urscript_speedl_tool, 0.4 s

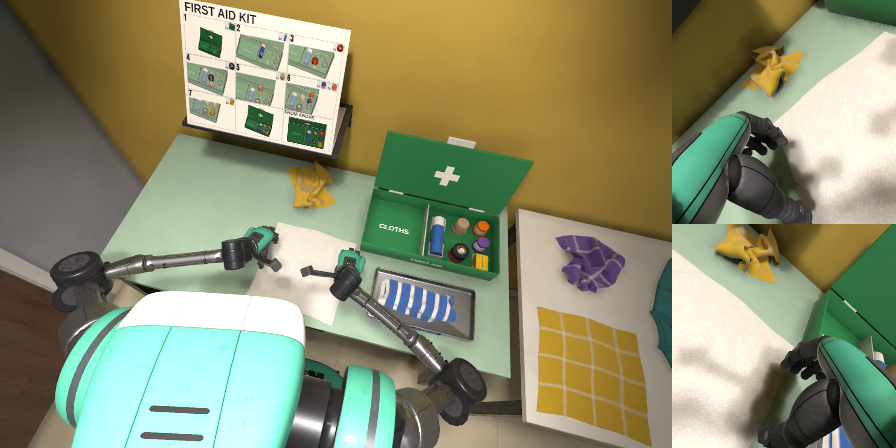R 70 954 364, -1 100 0, 22 0 97, 72, tips 15 4 125, 21 90 126, 4 92 125, -13 92 122, -28 93 107. L -160 951 424, 0 100 1, -34 1 -94, 77, tips 15 1 126, 21 -89 126, 4 -93 126, -12 -92 121, -27 -93 108. Base. Camera 1019, 5 87 48, 100 -5 0

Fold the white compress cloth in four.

speedl(in_tool([0.001, -0.005, 0.089, 0.00, 0.00, 0.01]), a=5) # right
rq_move(62) # right
set_thumb([0.000, -0.007, 0.000]) # right
set_index([0.000, 0.003, 0.000]) # right
set_middle([0.000, -0.003, 0.000]) # right
set_ring([0.000, 0.000, 0.000]) # right
set_little([0.000, 0.000, 0.000]) # right
speedl(in_tool([0.001, 0.005, 0.093, 0.00, 0.00, 0.00]), a=5) # left
rq_move(58) # left
set_thumb([0.000, 0.003, -0.002]) # left
set_index([0.000, -0.001, 0.000]) # left
set_middle([0.000, 0.003, 0.000]) # left
set_ring([0.000, 0.000, 0.000]) # left
set_little([0.000, 0.000, 0.000]) # left
set_base([0.000, 0.000, 0.000])
